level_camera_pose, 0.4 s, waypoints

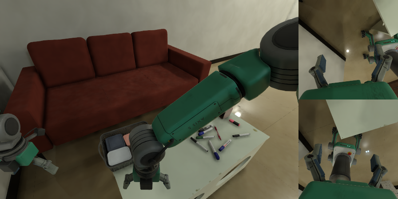R -6 495 198, 0 100 0, 100 0 0, 116. L -393 490 240, 0 100 0, 100 0 0, 116. Base. Head 0 36. Camera 1230, 0 59 81, 100 0 0
R499624300500600500600500500116 L402622310500600500600500500116 B500500500 E500500

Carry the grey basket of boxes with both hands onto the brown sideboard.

L402623310500600500600500500116 B502391635
